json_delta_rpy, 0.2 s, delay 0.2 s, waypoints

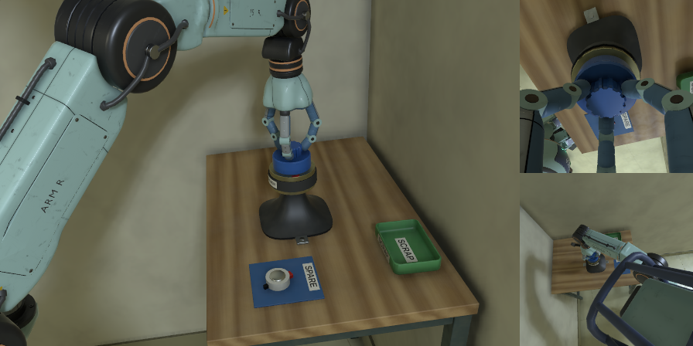R 370 471 169, 1 2 -100, 71 -71 -1, 36, tips 0 -27 147, 22 13 146, -22 13 147. Base. Camera 311 -345 584, -1 87 -50, 100 -4 -8

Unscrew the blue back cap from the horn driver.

{"arm": {"position": {"x": -0.6, "y": 0.1, "z": -0.3}, "rotation": {"roll": -0.3, "pitch": -0.4, "yaw": 28.4}, "grip": 0.14, "thumb": {"thumb_x": 0.0, "thumb_y": 9.4, "thumb_z": -3.1}, "index": {"index_x": -11.3, "index_y": -7.1, "index_z": -5.2}, "middle": {"middle_x": 11.3, "middle_y": -7.1, "middle_z": -5.2}}, "base": {"forward": 0.3, "left": 0.3, "turn_left": 0.0}}
